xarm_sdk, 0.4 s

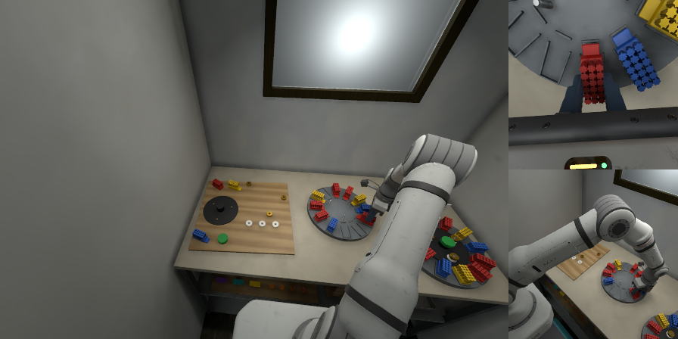R 564 -298 60, -8 10 -99, 86 -49 -12, 25. Base. Camera 7 158 807, 73 8 -67, 10 -99 0
arm.set_servo_cartesian([563.9, -297.8, 60.2, -173.0, -2.8, 60.1])
arm.set_gripper_position(190)
base.move(0.0, 0.0, 0.0)

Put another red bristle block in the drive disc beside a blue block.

arm.set_servo_cartesian([561.6, -295.4, 54.5, -179.9, -0.1, 60.2])
arm.set_gripper_position(282)
